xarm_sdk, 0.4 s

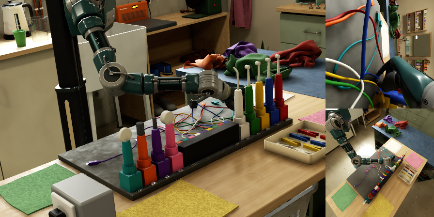R 649 -249 34, 64 -6 -77, 13 99 4, 0, tips 13 36 124, 18 58 126, 7 43 67, -9 40 60, -21 40 54. Base. Camera 688 -1990 710, -18 92 -34, 98 16 -8
arm.set_servo_cartesian([649.1, -249.0, 33.6, 177.4, 39.6, 170.8])
arm.set_gripper_position(0)
arm.move_thumb(13.5, 35.7, 123.8)
arm.move_index(17.8, 57.6, 125.8)
arm.move_middle(6.5, 43.5, 67.2)
arm.move_ring(-9.4, 39.9, 59.7)
arm.move_little(-21.1, 39.8, 53.9)
base.move(0.0, 0.0, 0.0)

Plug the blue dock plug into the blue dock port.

arm.set_servo_cartesian([647.8, -243.5, 47.6, 177.5, 39.1, 169.4])
arm.move_thumb(17.7, 57.6, 115.3)
arm.move_index(19.9, 34.7, 115.7)
arm.move_middle(6.6, 43.5, 63.6)
arm.move_ring(-10.4, 40.9, 57.1)
arm.move_little(-21.2, 41.0, 51.4)
base.move(0.1, 0.0, 0.0)
